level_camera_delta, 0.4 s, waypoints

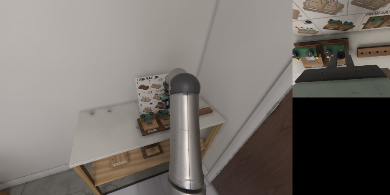R 154 572 660, 0 100 0, 95 0 30, 23. Base. Camera 678, 0 59 81, 100 0 0

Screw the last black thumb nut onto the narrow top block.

R500504500500500500491 B501500500
